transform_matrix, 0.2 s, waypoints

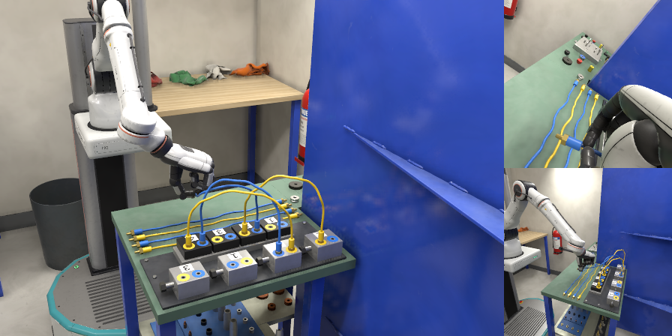R 609 121 114, 0 9 -100, 5 99 9, 0, tips 24 55 155, 27 73 157, 9 64 89, -14 60 79, -31 60 72. Base. Camera 1834 -303 787, -82 40 -41, 43 90 2
matrix: -0.999 0.048 -0.004 0.609 0.047 0.995 0.090 0.121 0.009 0.089 -0.996 0.114; gripper: 0.000; thumb: 0.024 0.055 0.155; index: 0.027 0.073 0.157; middle: 0.009 0.064 0.089; ring: -0.014 0.060 0.079; little: -0.031 0.060 0.072
base: 0.000 0.000 0.000

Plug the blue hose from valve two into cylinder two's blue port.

matrix: -0.997 -0.017 0.075 0.617 -0.007 0.992 0.126 0.163 -0.076 0.125 -0.989 0.145; thumb: 0.027 0.076 0.144; index: 0.031 0.054 0.144; middle: 0.009 0.063 0.090; ring: -0.014 0.061 0.079; little: -0.030 0.059 0.072
